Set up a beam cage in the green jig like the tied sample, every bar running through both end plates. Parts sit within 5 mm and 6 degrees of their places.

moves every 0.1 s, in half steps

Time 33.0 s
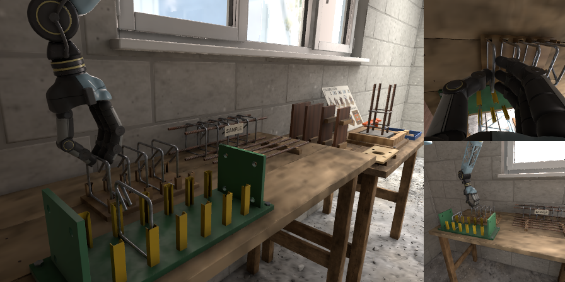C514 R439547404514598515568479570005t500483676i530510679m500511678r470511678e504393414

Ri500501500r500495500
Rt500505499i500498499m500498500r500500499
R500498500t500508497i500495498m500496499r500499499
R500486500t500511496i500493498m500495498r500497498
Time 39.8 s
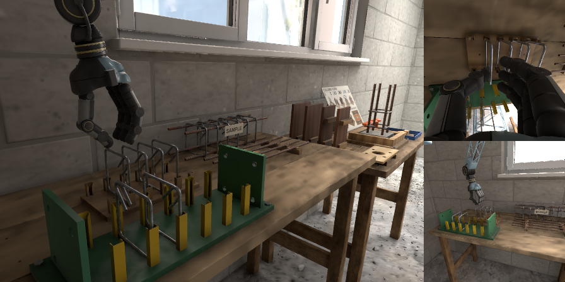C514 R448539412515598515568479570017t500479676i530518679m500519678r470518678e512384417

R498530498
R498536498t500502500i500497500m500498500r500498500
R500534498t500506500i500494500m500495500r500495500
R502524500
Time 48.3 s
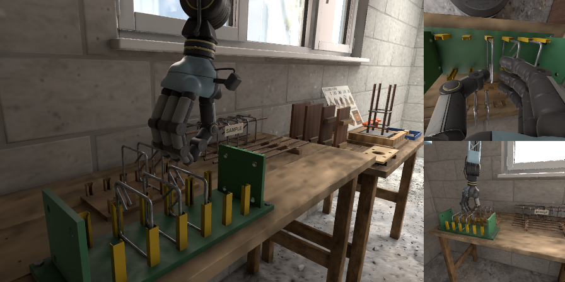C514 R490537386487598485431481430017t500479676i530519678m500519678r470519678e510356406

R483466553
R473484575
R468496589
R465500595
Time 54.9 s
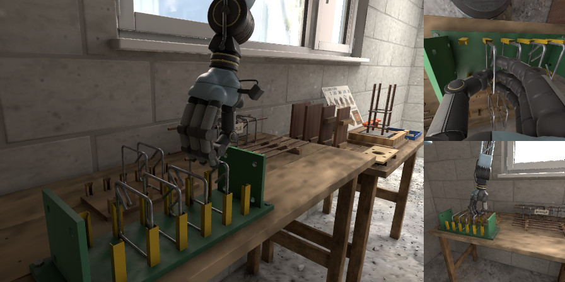C514 R502545395485597482430476432002t500487676i530511678m500512678r470512678e532364419

R500518500t500502499i500499499m500499499r500499499
Rt500499500i500501500m500501500r500501500
hold
Rt500499500i500501500m500501500r500501500
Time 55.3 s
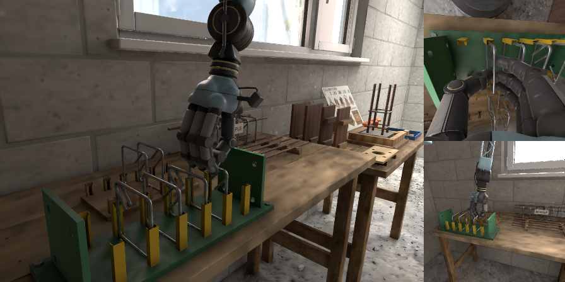C514 R501547395485597482430477432005t500485676i530512678m500513678r470513678e530366420

Ri500501500m500501500r500501500
Rt500497500i500503500m500503500r500503500
Rt500494499i500506500m500505500r500505500
Rt500495500
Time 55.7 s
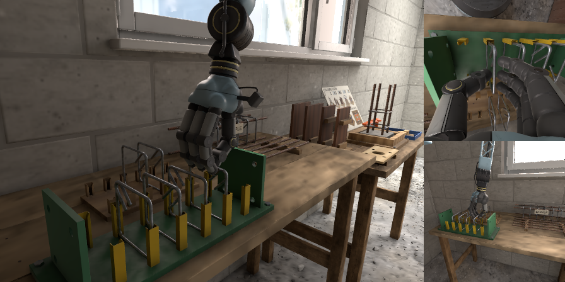C514 R502547395485597482430477432011t500482676i530516678m500516678r470517678e530366420

hold
hold
hold
R500488500
R500472500
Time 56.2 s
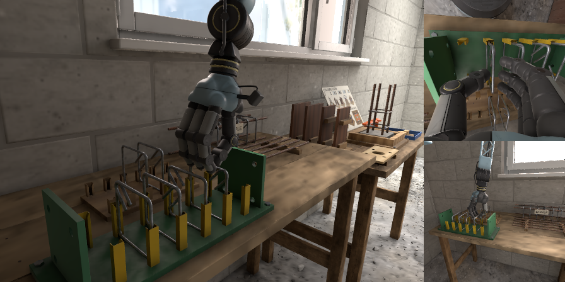C514 R501546395485597482430477432015t500480676i530518678m500518678r470519678e530365419

R497450505
R488440511
R471450527498500502500
R454472543
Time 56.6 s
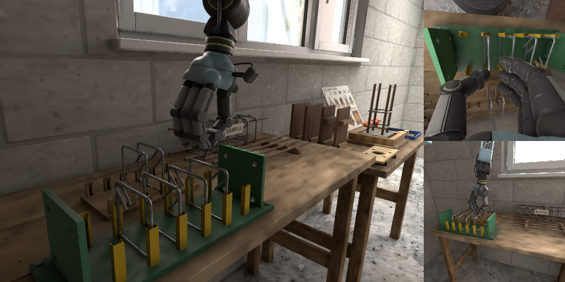C514 R499536397484597482430476432015t500480676i530518678m500518678r470519678e537357418

R436490563497498505500
R423498572497498505500e551544530
R420500574497498505500e539550529
R418500575497500505500e526552525
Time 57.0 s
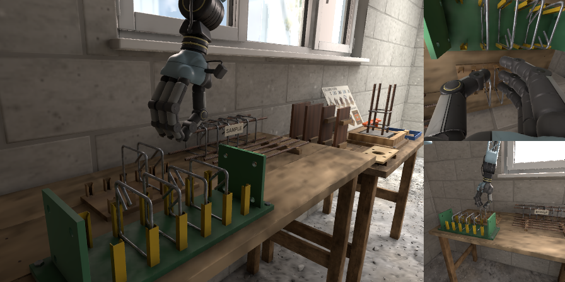C514 R482535413482596480432473432015t500480676i530518678m500518678r470519678e547364424

R418500575497500507500
R421502572
R433504561499498504500
R446508546
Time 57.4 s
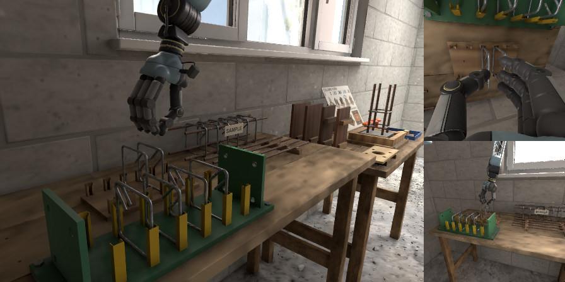C514 R468535425480595478433470432015t500480676i530518678m500518678r470519678e549376428

R469518529501500504500
R486522513
R497518503
hold
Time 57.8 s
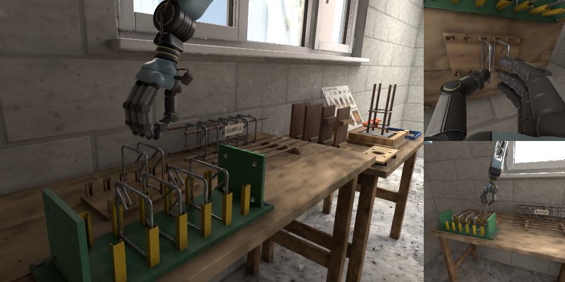C514 R464539429479595478434469432015t500480676i530518678m500518678r470519678e548382429

hold
hold
R500508500
R498516500
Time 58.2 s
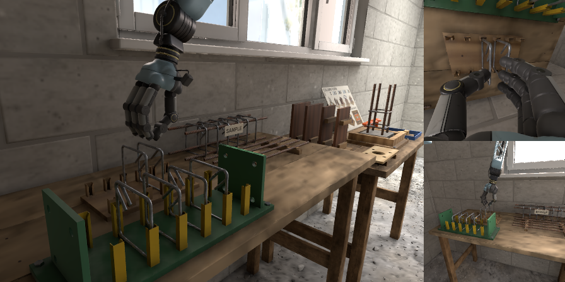C514 R464540429478595478434469432015t500480676i530518678m500518678r470519678e548382429

R498530500
R500536500t500502500i500498500m500498500r500498500
R502534500t500505500i500495500m500495500r500495500
R500522502i500495500
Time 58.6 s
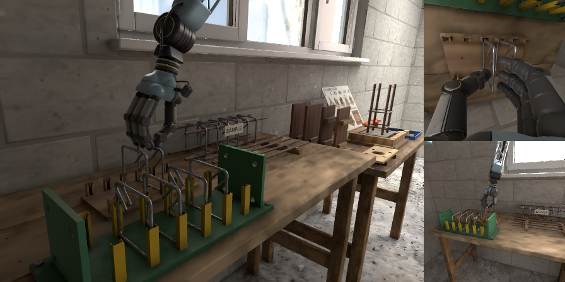C514 R464546429478595478434469432012t500481676i530517678m500517678r470517678e547387430

R500512500500500500500t500505500i500495500m500495500r500495500
Rt500505500i500495500m500495500r500495500
Rt500505500i500495500m500495500r500495500
Rt500500499i500494500m500499500r500495500
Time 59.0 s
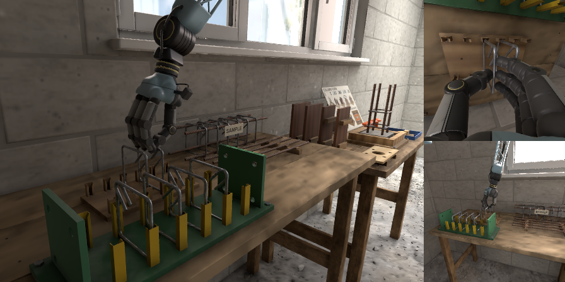C514 R464547429478595478434469432003t500485677i530511679m500512679r470512679e547389430

Rt500503498i500498499m500499499r500499499
Rt500507497i500498498m500497498r500498498
Rt500512496i500497498m500495498r500497498
Rt500511496i500496498r500496498
R500496500r500495498
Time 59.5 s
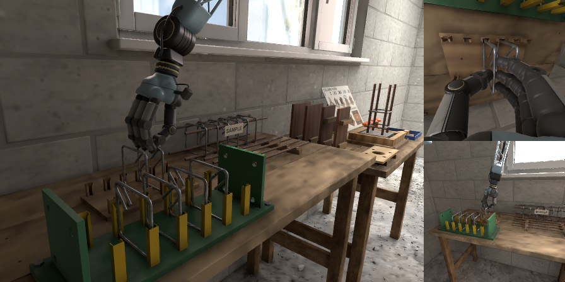C514 R464547429478595478434469432002t500487676i530511678m500511678r470512678e547389430

R500486500i500495498
R500470500
R500442500
R500418500
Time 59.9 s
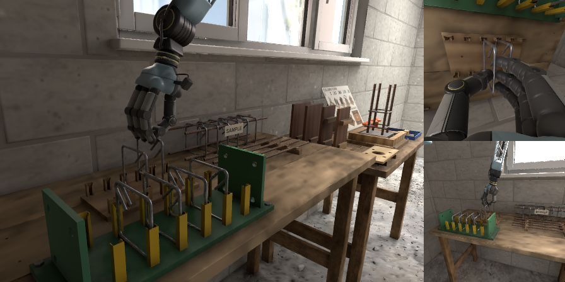C514 R463539430478595478434469432002t500487676i530511678m500511678r470512678e548384429

R500400500
R500396498
R500396498
R501404494
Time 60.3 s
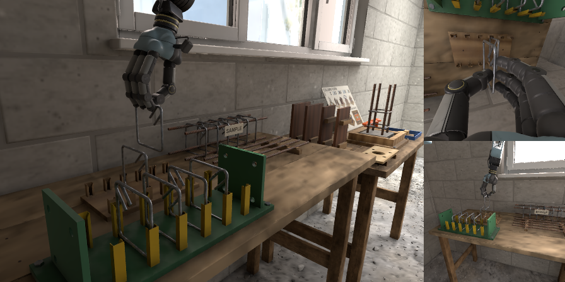C514 R464518429478595479434469432002t500487676i530511678m500511678r470512678e553368426

R498418474
R495438450
R494464424
R494486405
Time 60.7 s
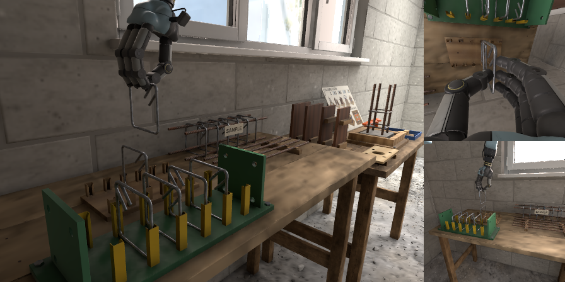C514 R463507418478595478434469432002t500487676i530511678m500511678r470512678e553355421

R496498393
R494500387
R494498385
R492498385
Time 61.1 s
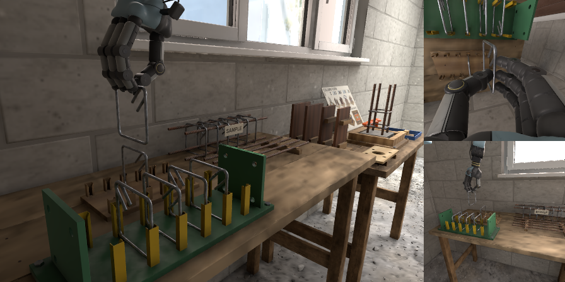C514 R462507395478595478434469432002t500487676i530511678m500511678r470512678e543346414

R492498385
R494500385
R494500387
R495500389
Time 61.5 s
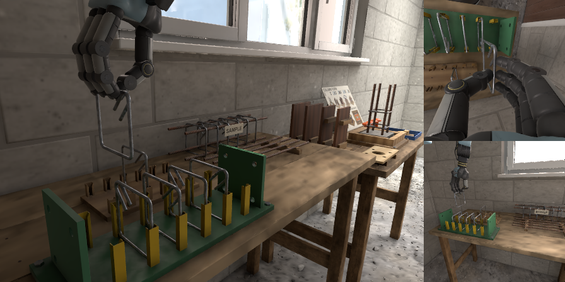C514 R461507371478595478434469432002t500487676i530511678m500511678r470512678e525338402

R494500395
R495506407
R496526431
R497552456
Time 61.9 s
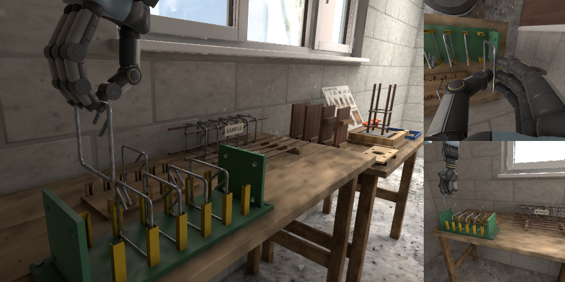C514 R460511354478595478434469432002t500487676i530511678m500511678r470512678e507334389

R499572478498500498500
R500580492
R502564500
R502542502
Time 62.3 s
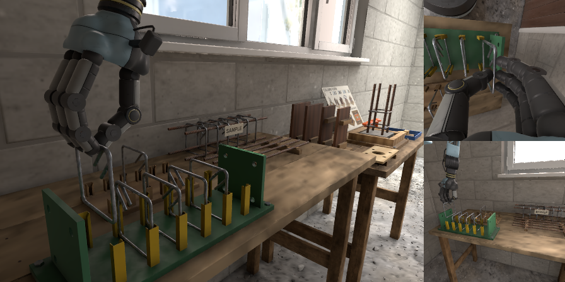C514 R460525352479595477433469432002t500487676i530511678m500511678r470512678e495346388

R500518500
hold
hold
hold
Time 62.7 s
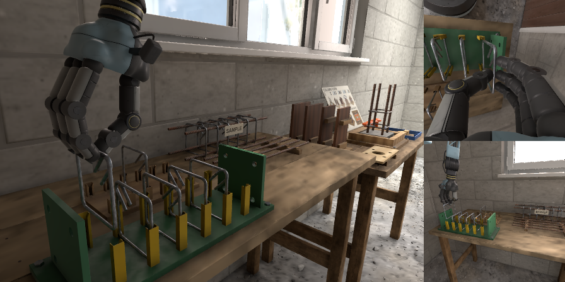C514 R460527352479595477433469432002t500487676i530511678m500511678r470512678e493348388

R502508500
R502518500502500498500
R502528500
R500532500
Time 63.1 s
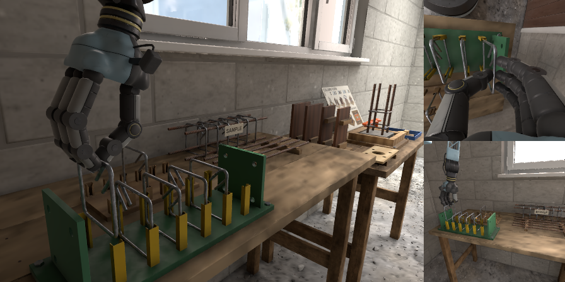C514 R460530352480595478433470432002t500487676i530511678m500511678r470512678e490351387

R502540500
R502546500e468544495
R500552500e466548493
R500554500
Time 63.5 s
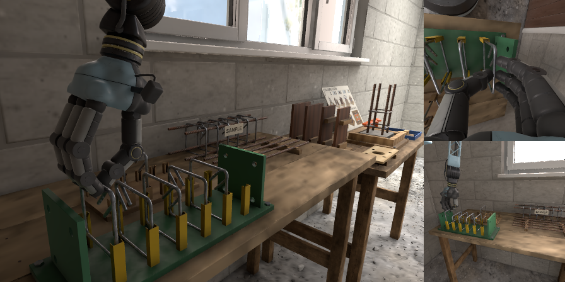C514 R460541352480595478433470432002t500487676i530511678m500511678r470511678e484360387

R500546500
R502532500t500507497i500496498m500496498r500497499
R500516500t500502499i500499499m500499499r500499499
Rt500499500i500501500m500501500r500501500
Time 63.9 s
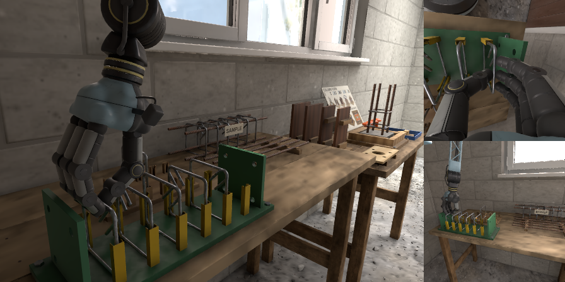C514 R460547352480595478433470432003t500486676i530512678m500512678r470512678e480367387

hold
Rt500499500i500501500m500501500r500501500
Rt500499500i500501500m500501500r500501500
Rt500497500i500503500m500503500r500503500
Rt500494500i500506500m500505500r500506500
Rt500495500m500505500r500505500
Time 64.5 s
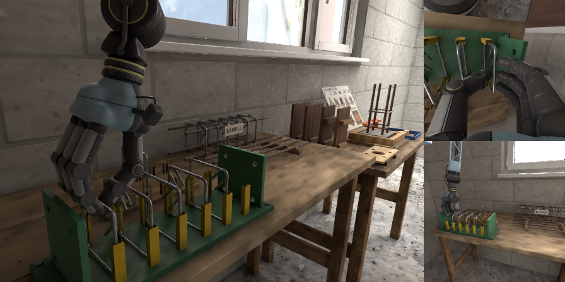C514 R460547352480595478433470432009t500483676i530515678m500515678r470515678e480367386

hold
hold
hold
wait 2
R500488500
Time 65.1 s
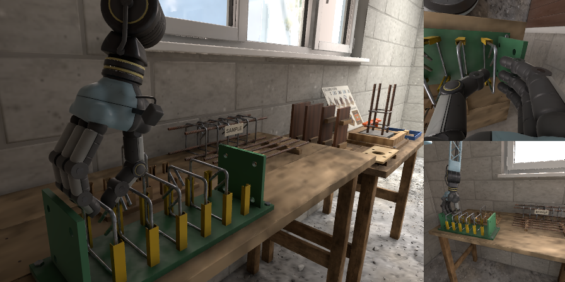C514 R460547352480595478433470432016t500479676i530519678m500518678r470519678e480367386

R500474502
R499454506
R499442515
R499450533
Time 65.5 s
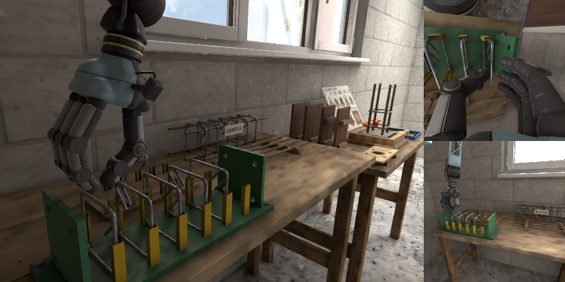C514 R460537354480596478433470432016t500479676i530519678m500518678r470519678e485359387

R498468558
R495486583
R494494597
R495500603
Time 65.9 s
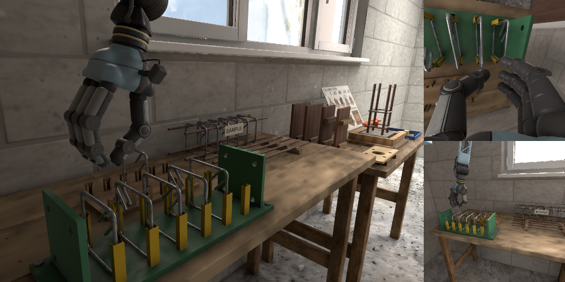C514 R459534371480596478433471432016t500479676i530519678m500518678r470519678e501357401

R495500603
R495500603498500502500
R494500606
R494500608
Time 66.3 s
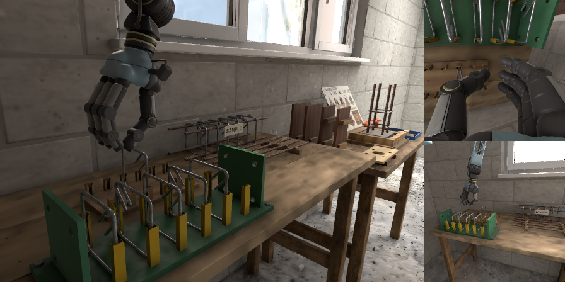C514 R458534392480595477433470432016t500479676i530519678m500518678r470519678e524366417

R492500608
R493500604
R495502599
R496504585
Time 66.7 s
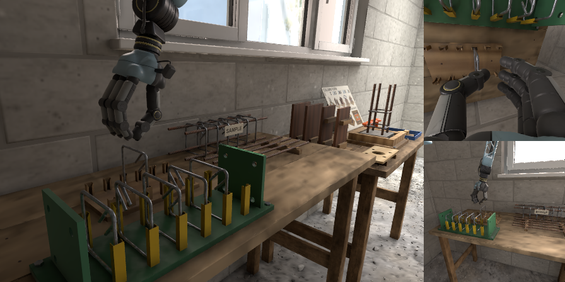C514 R456534411480595477434469432016t500479676i530519678m500518678r470519678e539376426

R496508566
R496516540502500502500
R498522519
R499518506
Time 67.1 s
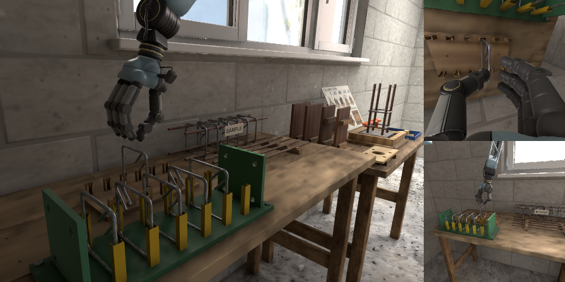C514 R455538421479595477434469432016t500479676i530519678m500518678r470519678e543382428

hold
hold
hold
hold
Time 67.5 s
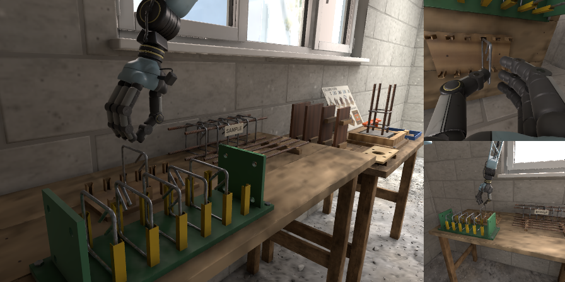C514 R456538421479595478434469432016t500479676i530519678m500518678r470519678e543383428

R500508498
R500518498
R500532498
R500538498t500503500i500498500m500498500r500498500
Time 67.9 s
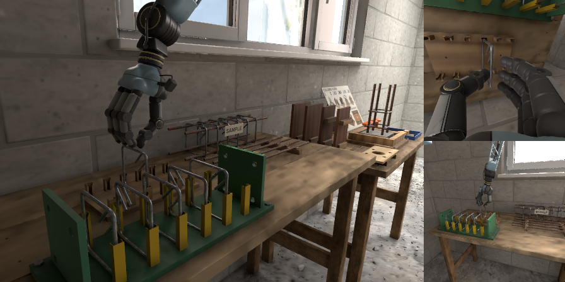C514 R456543421479595478434469432016t500479676i530519678m500518678r470519678e542385429

R500534500t500506500i500494500m500495500r500495500
R500524500
R500512500t500506500i500494500m500495500r500495500
Rt500506500i500494500m500495500r500495500
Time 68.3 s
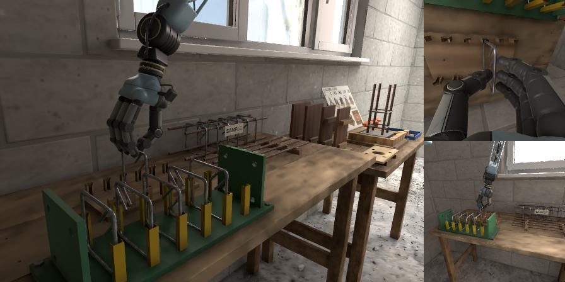C514 R455547421479595478434469432005t500485676i530513679m500513678r470513678e541390429

Rt500506500i500494500m500495500r500495500
Rt500501500i500499500m500494500r500495500
Rt500505498i500497499m500498499r500498499
Rt500508496i500496498m500497498r500497498
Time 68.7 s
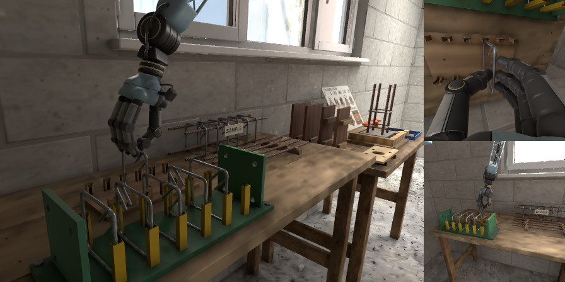C514 R455547421479595478434469432003t500486677i530511679m500511679r470511679e540390429

Rt500512494i500494497m500496497r500496497
hold
R500498500t500511495i500494497m500494498r500494498
R500486500
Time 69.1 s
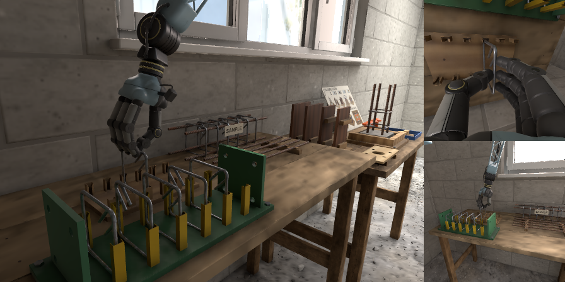C514 R455547421479595478434469432001t500487676i530511678m500511678r470512678e540390429

R500470500
R500444500
R500420498
R500402500
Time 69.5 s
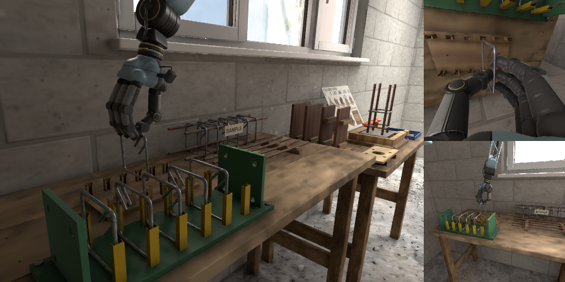C514 R455535421479595478434470431001t500487676i530511678m500511678r470512678e543381428

R502398500
R500398500
R502400500498496500500
R511414496498480500500
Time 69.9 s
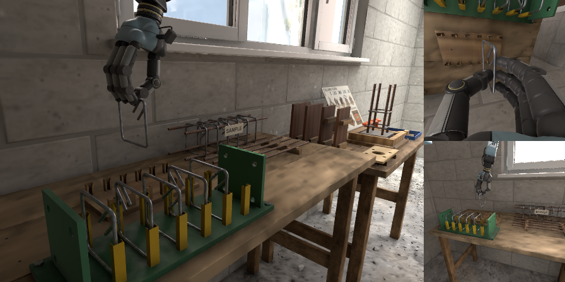C514 R456514421479595478435469430001t500487676i530511678m500511678r470512678e549366425

R525434493498460500500
R535464491498444498500
R537488490500436498500
R536502488500434500500
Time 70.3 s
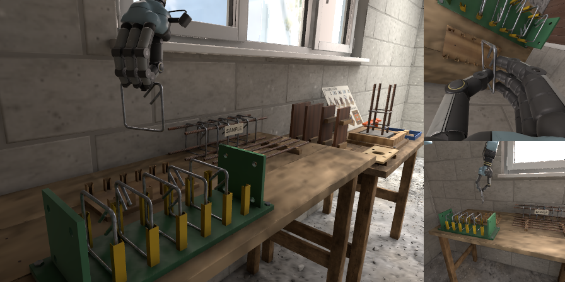C514 R463507419489595472468470410001t500487676i530511678m500511678r470512678e557365425

R539502490500434500500
R538500488498434498500
R538500488500434498500
R536500488500434500500
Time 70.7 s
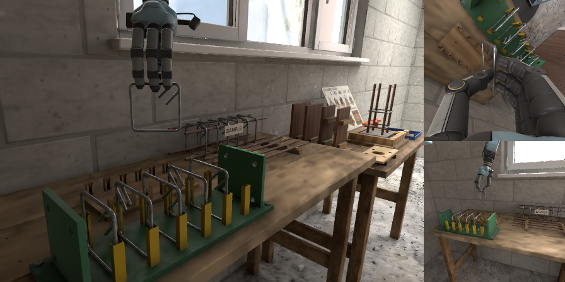C514 R471507417503595470512469406001t500487676i530511678m500511678r470512678e559370427

R538500486500434500500
R540500485500434498500
R538500486500436498500
R536500486500436498500
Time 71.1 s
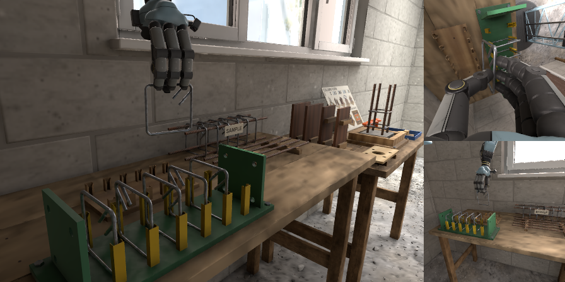C514 R479507414517595474553469421001t500487676i530511678m500511678r470512678e559370427

R538500486502434500500
R540498487502434500500
R540498485500434500500
R540498485500434498500
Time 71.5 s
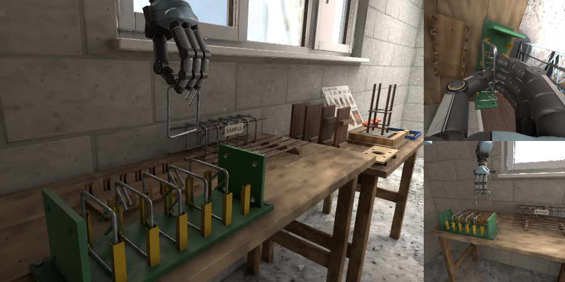C514 R488507412526595485584470455001t500487676i530511678m500511678r470512678e559368427

R540500485500436498500e501488496
R538498486500436500500e505486495
R540498485500434500500e509482494
R542498485502434500500e507478492
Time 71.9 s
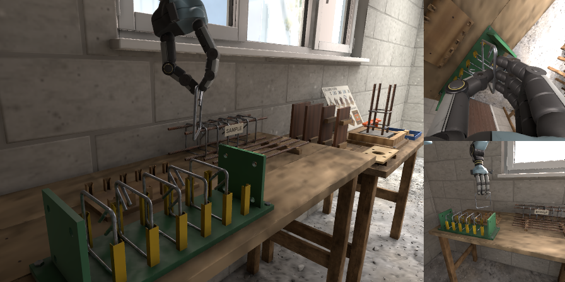C514 R496507409530595499595470498001t500487676i530511678m500511678r470512678e560365425

R542500485502436500500e509478492
R540500485500436498500e510476492
R542500485500436498500e514476491
R542498485500434500500e518474490
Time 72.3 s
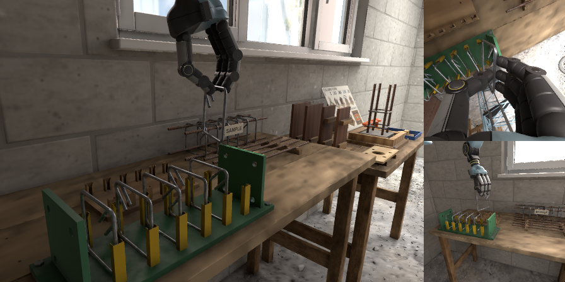C514 R505508407528595513586469541001t500487676i530511678m500511678r470512678e562360424

R542502485500436500500e519478492
R536526486500448500500e511504502
R527554490500462500500e501534514
R513574495500478500500e489560523
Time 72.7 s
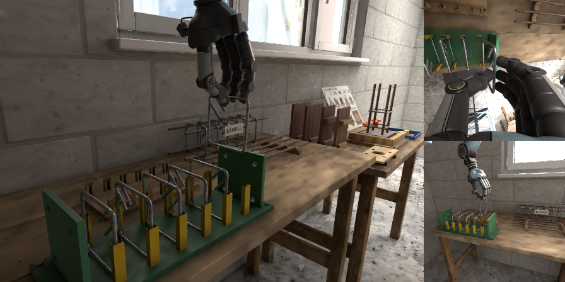C514 R511515404522595521567470568001t500487676i530511678m500511678r470512678e565361424

R504580499e481572525
R500564500e484562520
R500542498
R500518500
